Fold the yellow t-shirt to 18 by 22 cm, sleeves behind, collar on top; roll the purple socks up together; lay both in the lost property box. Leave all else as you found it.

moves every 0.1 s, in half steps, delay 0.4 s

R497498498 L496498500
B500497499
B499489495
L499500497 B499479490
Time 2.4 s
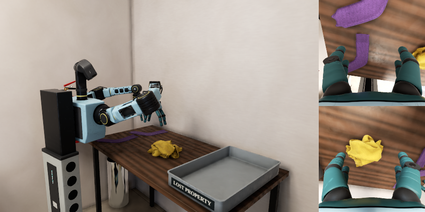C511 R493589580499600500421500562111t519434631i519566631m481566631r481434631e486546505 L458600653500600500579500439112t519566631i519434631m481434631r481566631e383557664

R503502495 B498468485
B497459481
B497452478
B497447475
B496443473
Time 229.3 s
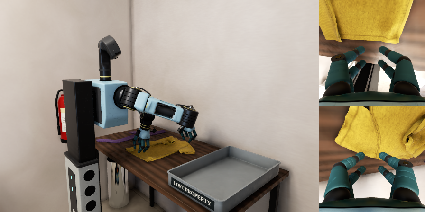C511 R548623599508594534433480571030t519477631i519523631m481523631r481477631e532563504 L471625557476597508561521423030t519523631i519477631m481477631r481523631e452562622

R517516461489504491500 L520514477487498490500
R525522448484506488500 L525518468485498487500
R529526441482506487500 L530520464481498485500
R531526442482506487500 L530520464481498485500
R525520452484506488500 L526518471485498487500
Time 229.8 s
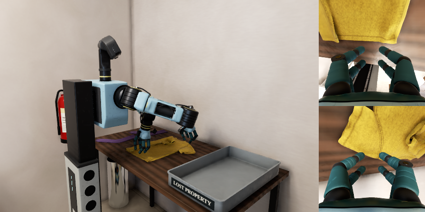C511 R550624597510594532433483572030t519477631i519523631m481523631r481477631e532563504 L472626556478597505561518423030t519523631i519477631m481477631r481523631e452562621

R518514464488504493500 L519514479490498490500
R509508480493502496500 L509506489492498493500
hold
L498500499
R496498500
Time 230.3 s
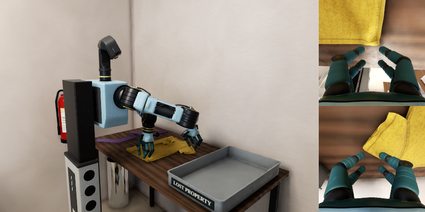C511 R557630585520596520435497576030t519477631i519523631m481523631r481477631e532563500 L479630548487599494564503423030t519523631i519477631m481477631r481523631e452565620

hold
hold
R498508503 L499508502
R498518508498500499500 L501518503
R497524510 L500526504
R497524510 L500526504
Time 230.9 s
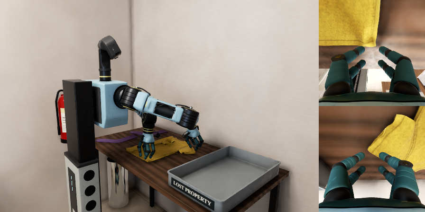C511 R558630583521596518436500577030t519477631i519523631m481523631r481477631e532563499 L480631547489599491564500423030t519523631i519477631m481477631r481523631e451566620

R496516507 L498518503
L499508502
hold
hold
hold
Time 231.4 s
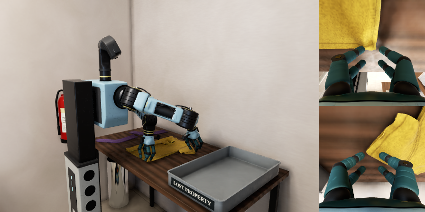C511 R558634584521596517436500577030t519477631i519523631m481523631r481477631e532564501 L481635548489599491564500423030t519523631i519477631m481477631r481523631e451567619

R498500499
R498502499 L497502501
R498506499501502498500 L497506501
R498508499 L497508501
R497508501 L497508501503500499500
R497508501 L497508501
R497508501 L497508501
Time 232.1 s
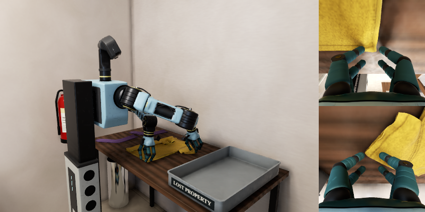C511 R558636584521596517436500577030t519477631i519523631m481523631r481477631e532565502 L481636548489599491564500423030t519523631i519477631m481477631r481523631e451568619

L497506501500500500500
hold
hold
R498498499 L497500501
Ri500500501
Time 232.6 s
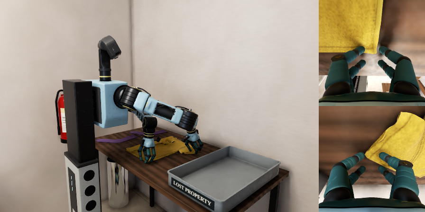C511 R558638584522596518436500577030t519477631i519523631m481523631r481477631e531566502 L481638548489599492564501423030t519523631i519477631m481477631r481523631e451568618

Li500499501
hold
R497500501
hold
Rt500504500i500495500m500496500r500504500 Lt500495500i500504500m500505500r500495500
Li500505500
R496502502t500504500i500495500 L496500502t500495500r500495500
R496502502500500500500t500504500i500495500m500496500r500504500 L495500504t500495500i500505500m500505500r500495500
R495502504t500504500i500495500m500496500r500504500 L495500504t500495500i500505500m500505500r500495500
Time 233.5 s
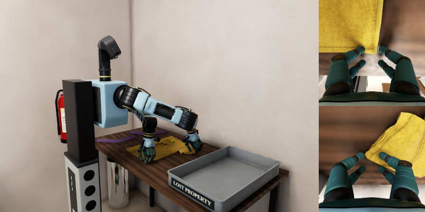C511 R558638584522596518436500577029t519477631i519523631m481523631r481477631e531566502 L481638548489599492564501423029t519523631i519477631m481477631r481523631e451568618

R495502504t500504500i500495500m500496500 L495502504t500495500m500505500r500495500
R495502504t500504500i500495500m500496500r500504500 L494502503t500495500i500505500m500505500r500495500
R496502502t500504500i500495500m500496500r500504500 L494502503t500495500i500505500m500505500r500495500
R496502502t500504500i500495500m500496500 L495502504t500495500m500505500r500495500
R495504504t500505500i500495500m500496500r500504500 L495502504t500495500i500504500m500505500r500495500
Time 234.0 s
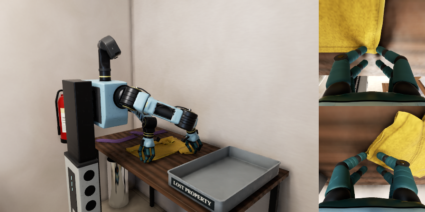C511 R557638585521596518436500577018t519483631i519517631m481518631r481482631e531566502 L480638549489599492564501423017t519516631i519483631m481484631r481516631e450568619

R495502504t500505500i500495500m500496500r500504500 L495502504t500495500i500504500m500505500r500495500
R495502504t500505500i500496500m500496500 L495502504t500494500i500504500m500505500r500495500
Rt500505500i500496500m500496500r500504500 L495502504t500494499i500504500m500505500r500495500
R496504502t500505500i500496500m500496500r500504500 Lt500493499i500505500m500505500r500495500
Rt500506500i500495500m500496501 Lt500497499i500503500m500506500r500494500
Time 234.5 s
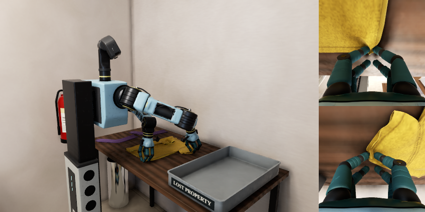C511 R557638586521596518436500577006t519489631i519511631m481513631r481487631e531566503 L480638549490599492564501423004t518509631i519488631m481490631r481510631e450568620

R496504502t500506499m500501500r500504500 Lt500494497i500505498m500506497r500494497
Rt500502499i500499499r500504500 Lt500488494i500515493m500516492r500484492
R496504502 Lt500482490i500523488m500524485r500476485
R497504501r500505500 Lt500480489i500526486m500526484r500473484
Lr500474484
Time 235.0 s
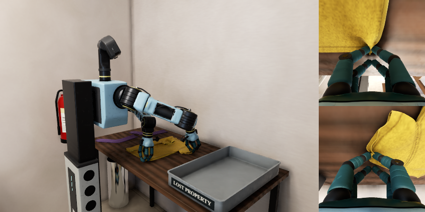C511 R556637586522596518436500577000t519492632i519509632m481507631r481492631e531566503 L479638550490599492564500423001t519506633i519489632m481493633r481506633e450568621

Rr500505500 L497502501
Rt500507497i500491496m500491497r500507496
Rt500513494i500482492m500482492r500515491
Rt500518490i500475486m500475486r500522485
R497500501m500477487
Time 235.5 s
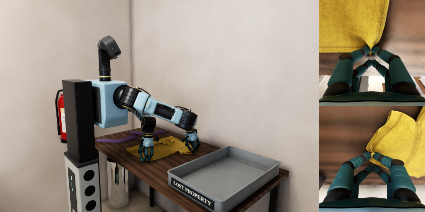C511 R556637586522596518436500577001t519492632i519509631m481510631r481496631e531566503 L479638550490599492564500423000t519506632i519490631m481495632r481505632e450568621

R497494501r500521486 L496498502
R496484502t500517491 L496496502498500499500
R495468504499500497500t500515492i500479489m500481490r500518489 L496492502497498498500
R492456507498500496500t500510495i500486493m500488494r500511494 L496486502495498497500t500483491i500522489m500522487r500478487
R490450510498500496500t500509496i500488495m500490496r500509495 L495484502495500497500t500487494i500516493m500516492r500484492
R489450512498502496500 L496484502495500497500t500489496i500513495m500513494r500487494
R485452514498502496500 L495484504495500497500
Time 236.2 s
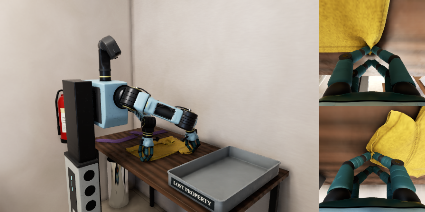C511 R556637586521596518436500577000t518493631i519508631m481508630r481498630e531566503 L479638550490599492564500423000t519506632i519490631m481495632r481505632e450568621

R484454516498502496500 L495484504495498497500t500489495r500486493
R481456521496500495500 L492486507495498497500
R478460522496502495500 L491488508495498497500
R475462527496502495500 L488488509495500497500
R474464529496502495500 L490488510493500496500
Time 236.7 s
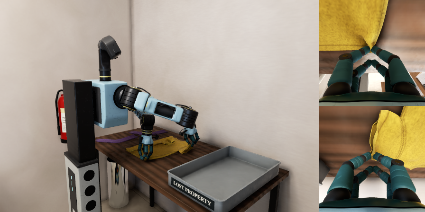C511 R554627588524596516437503577000t518493631i519509631m481509631r481497631e532563504 L479635551492599488565496424000t518505632i519489632m481494632r481505632e449567624

R473466531 L490490510494500494500
R472468530497502494500 L489490512494498494500
R471472532 L489490512494498494500
R469474535497502494500 L489492512
R469478535496502495500 L487492511495500497500
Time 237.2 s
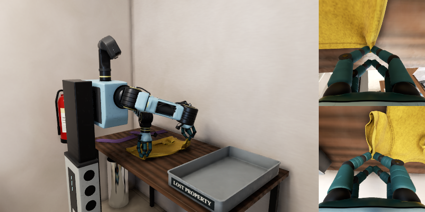C511 R550618593527595513438507578000t518493631i519509631m481509631r481497631e533561510 L477632552495599484565491425000t518505632i519489632m481494632r481505632e446567629

R468480537496502495500 L487494511493500496500
R468486537497502494500 L488494514494498494500
R465490538497502494500e489492549 L488496514494498494500
R464496539497502494500 L487498515494498494500
R464496539497502494500 L486500513493500496500
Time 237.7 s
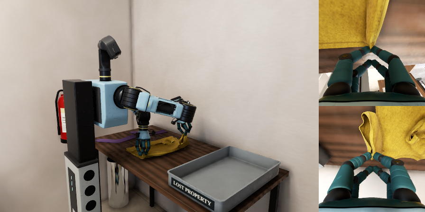C511 R544612600531594511439511579000t518493631i519509631m481509631r481497631e532560518 L475630554498598480565486426000t518505632i519489632m481494632r481505632e443566634

R465496538 L486500513494500494500
R467498539498502495500 L486500513494498494500
R467500539497502494500 L486500513494498494500
R465502538497502494500 L486500513493498496500
R465504538497502494500 L485502514493500496500
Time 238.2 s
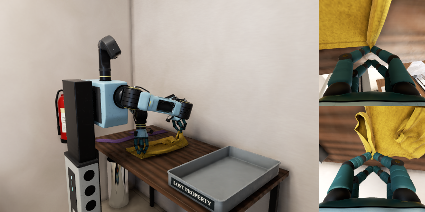C511 R537611609536593507441516579000t518493631i519509631m481509631r481497631e529559529 L473629557503597475565479427000t518505632i519489632m481494632r481505632e438566639

R466510536497502494500 L486504513494500494500
R469516535497502494500 L489506512494500494500
R470520533498502495500 L489506512494498494500
R470522533498502495500 L489506512494498494500
R471524532497502494500t500510496i500487494m500488495r500511494 L489506512494498494500
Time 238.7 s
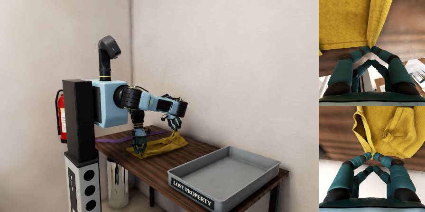C511 R530611617540592504443521580000t518493631i519509631m481509631r481497631e524559540 L470629560507595470565473429000t518505632i519489632m481494632r481505632e433567644

R472528530 L490508510494500494500
R473530528498502496500t500511495i500484493m500486493r500513493 L490510510493500496500
R476532526498502495500t500513494i500482491m500484492r500515491 L489512507493500496500
R477536524497502494500t500514493i500480490m500482491r500517490 L491512508493498496500
R479538520497502494500t500516492i500478488m500480489r500519488 L491512508494498494500
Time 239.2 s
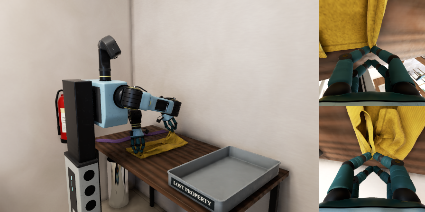C511 R524615625544590501446525580000t518493631i519509631m481508631r481497630e516560549 L468631563511593466564467431000t518505632i519489632m481494632r481505632e427568648

R481538517t500517490i500475486m500478487r500521486 L491510508494498494500
R486534513498500495500 L492508507
R491526508t500517491r500521487 L494506503498500496500
R496512502499500497500 L497504501
R498504499t500513494i500482491m500485492r500515492 L498502499498500499500
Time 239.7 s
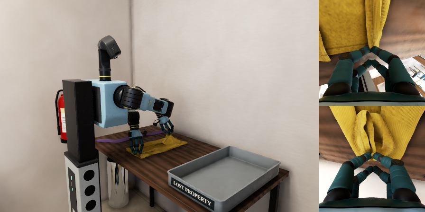C511 R519623631547588498448530580000t518493631i519508631m481508631r481497630e506563557 L466633565515591461564461433000t518505632i519489632m481494632r481505632e421569651

Rt500509497i500488495m500490496r500509496
hold
Rt500509496
Rr500510495
hold
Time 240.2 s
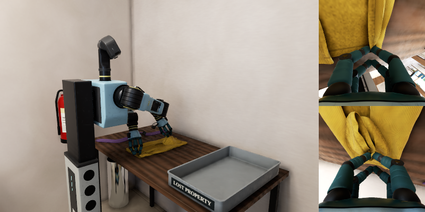C511 R517628633549587496449532580000t518493631i519508631m481508630r481497630e501564560 L465634567517590459563458434000t518505632i519489632m481494632r481505632e417570653

R500498496 L502500497
R501500494
hold
hold
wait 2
R498500499
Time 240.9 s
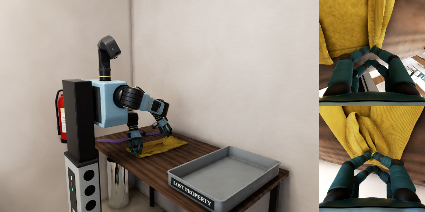C511 R517628633549587496449532580000t518493632i519509631m481508631r481497631e501564560 L465634566517590459563458435000t518505632i519489632m481494632r481505632e417570653

R497500501
R494502503
R493504505
R493506505
R493506505
R494504503
R494502503
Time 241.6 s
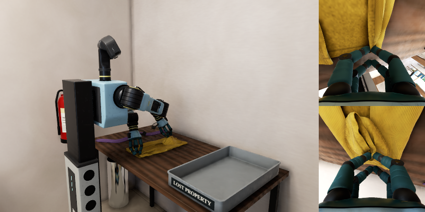C511 R517629633549587496449532580000t518493632i519509631m481508631r481497631e500565561 L466634566517590459563458435000t518505632i519489632m481494632r481505632e417570653

hold
hold
hold
hold
R499498497502502501500
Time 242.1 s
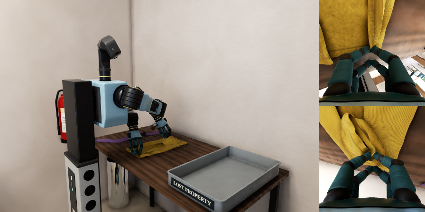C511 R516630635549587496449532580000t518493632i519509631m481508631r481497631e497565562 L465634566517590459563458435000t518505632i519489632m481494632r481505632e417570653

Rt500505497i500492496m500494497r500505497 Lt500494496i500510496m500508495r500492495
R499496497t500496499i500502498m500503499r500494499 L497498498t500504498i500501498m500497498r500503498
R499496497500500500500t500489499i500509499m500510500r500486500 L497498498503500499500t500512499i500494499m500489499r500511499
Rt500488500i500511500m500510500r500485500 Lt500513500i500492500m500488500r500512500
R498498499 L498498499t500510500
Ri500505501r500494501 L497498501t500504500m500495500
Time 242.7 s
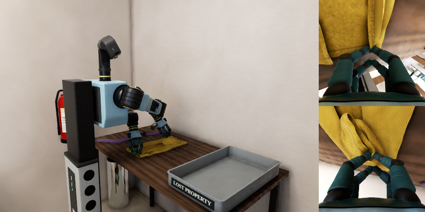C511 R515630635549587497450531581000t518493631i519509631m481509631r481496631e497565562 L465634566517590459563458435000t518505632i519489631m481494632r481506632e417570653

R498496499t500499500 Lr500502500
hold
hold
hold
R497496501502500501500 L495500502
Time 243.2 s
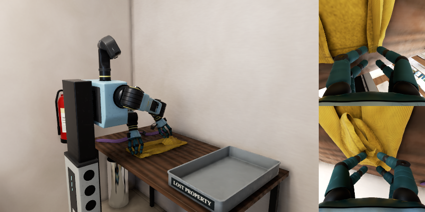C511 R515630635549587496450531581022t518481631i519519631m481518631r481481631e497565563 L465634567517590460563458434020t518518631i519482631m481482631r481518631e417570653

R495494504 L491500508502500501500
R491490508502498504500 L484502516503500502500
R487486511504496505500 L481502521505500503500
R487484511506496506500 L477500524504502505500
R491482508507496504500 L478500527504502505500
R494480503508496507500 L478498527506502506500
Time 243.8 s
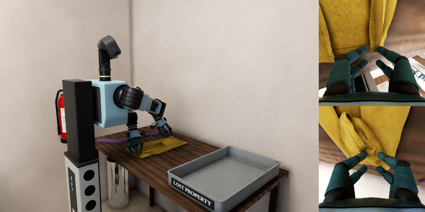C511 R515629636548587497450531581022t518481631i519520631m481519631r481481631e496564563 L464634568517590460563459434020t518518631i519482631m481482631r481518631e416569653

R497478501508496507500 L481496526507500504500
R501478498507496508500 L482492527507500504500
R502478497507496508500e528490486 L485488526507500504500
R501480494507496508500 L490484526507502504500
R504480493507496508500 L494480527508502502500
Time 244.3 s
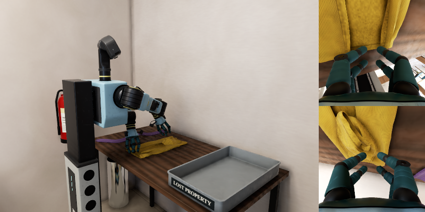C511 R512626639545590502446525580022t518481631i519520631m481519631r481481631e498563563 L459634574514592463563463432020t518518631i519482631m481482631r481518631e412567656

R504480493507496508500 L497478526508502502500
R504480493507496508500 L498476524508500502500
R505480491508496507500 L501474523507500504500
R505480491506496506500 L502472522505500503500e498472508
R506482490506498506500 L503472520505502503500
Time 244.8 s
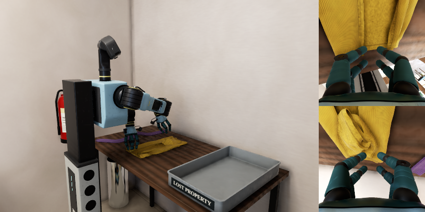C511 R513621638539592508442517580022t518481631i519520631m481519631r481481631e504562559 L456631580512594468564468430020t518518631i519482631m481482631r481518631e408563659

R509482489505498507500 L503474520505502503500
R508486491 L505478516
R505490491502498504500 L503484511503500502500
R501494494 L502490504
hold
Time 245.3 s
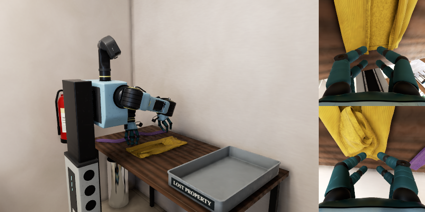C511 R514617637534593513439511579022t518481631i519520631m481519631r481481631e510561555 L457626586510595472564472428020t518518631i519482631m481482631r481518631e406558661

hold
hold
R499500486499494502500t500498500i500502500m500503501r500498500 L500500500500494500500t500503500i500496500m500496500r500504500
R499500469499486502500 L499500502501486503500
R497500448496474502500m500503500 L500500504499476506500i500497500
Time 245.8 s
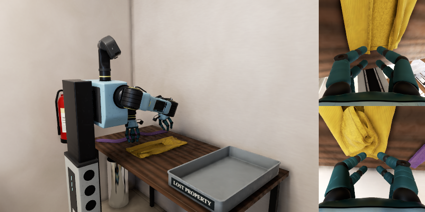C511 R515616636532594515438508578022t518481631i519520631m481519631r481481631e513561553 L457623588509596474564474428020t518518631i519482631m481482631r481518631e406555662

R497500432496466502500 L501500507498470508500
R493500423495462504500 L501502507498464508500
R492500422495460504500 L499502506498462508500
R487502421494460506500 L499502506498462508500
R483504424493460505500 L499502506498464508500
R481504427493460505500e530492434 L497504505498464508500
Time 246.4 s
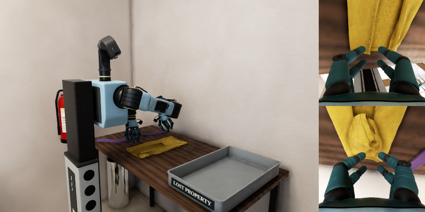C511 R514616629528594518429508570026t518479631i519521631m481521631r481479631e519562545 L457623589509596474573476436026t518521631i519479631m481479631r481521631e405556662

R479504428493460505500 L495504504497462510500
R475504431495460504500 L496504502497462510500
R469506434495458504500 L498504503498462508500
R465506436493458505500 L499504502498464508500e498502499
R460506441493458505500 L497504501498464508500
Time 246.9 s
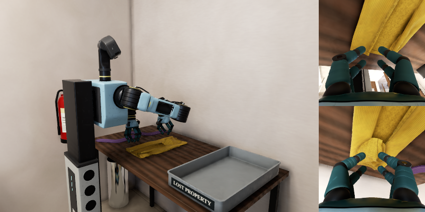C511 R512616613519596522411508545026t518479631i519521631m481522631r481479631e528563529 L457624591511596475589479460027t518521631i519479631m481478631r481522631e402557662

R455506445493460505500 L498504499498464508500
R451508449495460504500 L497506498498462508500
R447510452498460503500 L497506498498462508500
R444512452500460504500 L495506497497460505500
R443514451501460503500 L494508494497460505500
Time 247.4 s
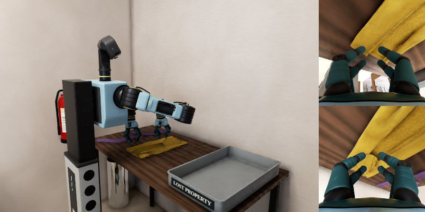C511 R505618599510597523401506515026t518479631i519521631m481522631r481479631e532562517 L457625592511596475598485487027t518521631i519479631m481478631r481522631e401558662

R441518450501460503500 L492508493497460505500
R437522448501458503500 L491510492497462505500
R435524449501458503500 L489510491497462505500
R435526449501458503500 L488512489498462503500
R433528448501460503500 L486512488498460503500e498514495
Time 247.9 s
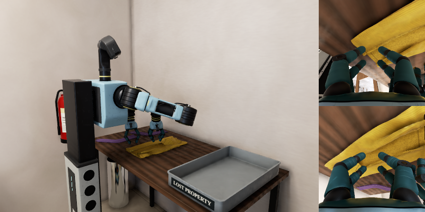C511 R494620588500597523401504485026t518479631i519521631m481522631r481479631e532563509 L456626592514596477598490517027t518521631i519479631m481478631r481522631e399561661

R430532449501460503500 L486514485497460505500
R430530449501462503500 L486512485497462505500
R441526458501468503500 L489510487498470503500
R458518469501476503500 L492508491499478502500
R476510482 L494504494499488502500
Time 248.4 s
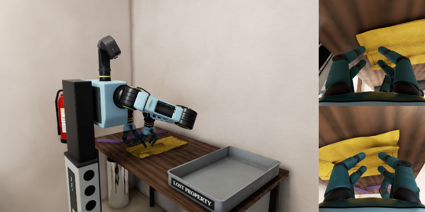C511 R480625577491597523411503455026t518479631i519521631m481522631r481479631e532566504 L454629590517596479589495546027t518521631i519479631m481478631r481522631e398565660

hold
hold
R498500499
hold
hold
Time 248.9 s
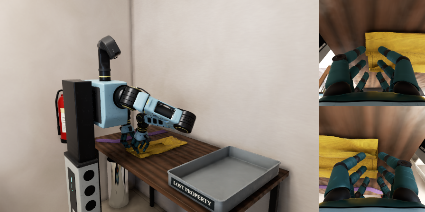C511 R469631569485597521423502436026t518479631i519521631m481522631r481479631e530569503 L452631588518596481577498564027t518521631i519479631m481478631r481522631e397568659

hold
hold
R497500501
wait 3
R499508497 L497508498
R500516496501498498500 L496516495503500499500
R498522495502498497500 L496522495
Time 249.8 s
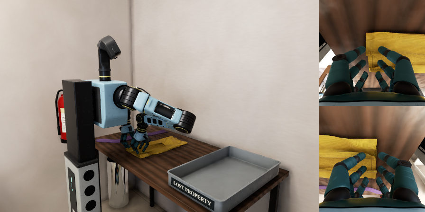C511 R468631569485597521423501436026t518479631i519521631m481522631r481479631e530569503 L452631588518597481577498564027t518521631i519479631m481478631r481522631e397568659

R498522495 L496522495504500498500
R498516495 L495516497
hold
hold
hold
hold
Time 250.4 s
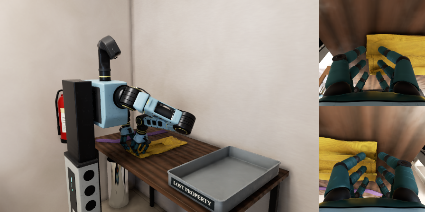C511 R468634568486597521424503435026t518479631i519521631m481522631r481479631e529570503 L452634587518597482577497564027t518521631i519479631m481478631r481522631e397570658

R500500500 L500502500
R500504500 L500504500
R498506499503502499500 L500506500498498499500
R498508499 L498508499
R498508499 L498508499
R498508499 L498508499
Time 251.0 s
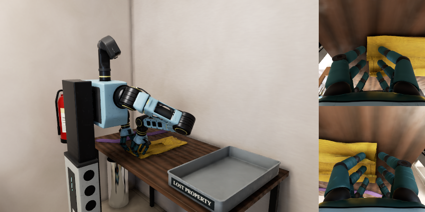C511 R469635568486597521424503435026t518479631i519521631m481522631r481479631e529571502 L452635587519597483577496564027t518521631i519479631m481478631r481522631e397570658

R498508499 L498508499
R498508499t500499500 L498508499
R498500499 L498500499
hold
Rt501499501
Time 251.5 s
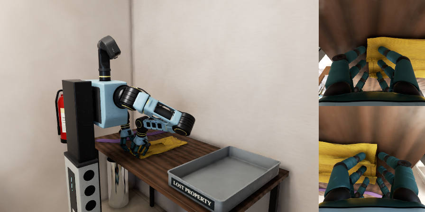C511 R468637568486596523423504436026t518479631i519521631m481522631r481479631e529571502 L452637587520596482576496565027t518521631i519479631m481478631r481522631e396571658

hold
hold
hold
Rt500502500i500498500m500498500r500503499 Lt500498500i500502500m500502500r500497500
Rt500505500i500495500m500496500r500506499 Lt500495500i500505500m500505500r500494500
R500500500t500505500r500506500 L501502498
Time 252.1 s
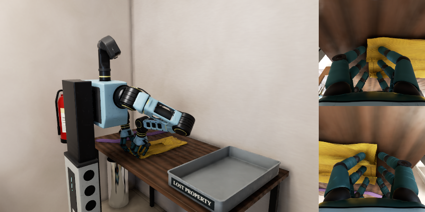C511 R468637568486596523423504436026t519479631i519521631m481522631r481479631e529572502 L452637587520596483576496565027t518521631i519479631m481478631r481522631e396571657

Rt500505500i500495500m500496500 Lt500495500i500505500m500505500r500494500
Rt500505500i500495500m500496500r500504500 Lt500495500i500505500m500505500r500494500
Rt500505500i500495500m500496500r500505500 Lt500495500i500505500m500505500r500494500
R498502499t500506500i500495500m500496500r500505500 Lt500495500i500505500m500505500r500494500
Rt500506500i500495500m500496500r500505500 L498504499t500495500i500505500m500505500r500494500
R498504499t500506500i500495500m500496500r500505500 Lt500494500i500506500m500505500r500494500
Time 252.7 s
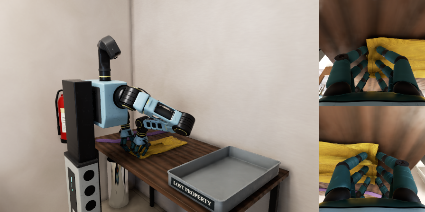C511 R469637568486596523423504436017t519483631i519516631m481518631r481485631e529572502 L452637587520596483576496565017t518517631i519484631m481483631r481516631e396571657

Rt500506500i500494500m500496501r500505500 Lt500499500i500506500m500505500r500494500
Rt500500499i500494499m500496500r500505500 Li500506500m500505500r500494500
Ri500493499m500495500r500505500 L497502498i500506499m500505500r500494499
R497502498i500492499m500495500r500505500 Li500507499m500506499
Rm500495500r500505500 L498504499i500507499m500507499r500495499
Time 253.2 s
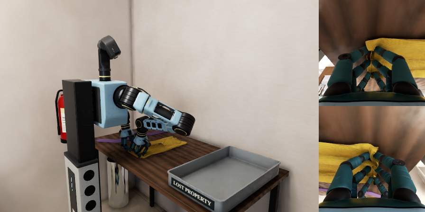C511 R469637568487596523423504436005t519490632i519511632m481512631r481491631e529571502 L452637587520596483576496564007t518512632i519489632m481490631r481507631e397571657

R498502499t500500501i500492499m500494500 Li500506499m500508499
R498504499m500493499 Lt501498499i500503499m500505498r500495498
Ri500497498m500492499 L500502500t501491497i500512494m500513493r500485493
Rt500505498i500489495m500490495r500510495 Lt500485493i500520488m500522487r500477486
R500504500t500512495i500480489m500482490r500520489 Lt500482492i500525485m500526484r500472483
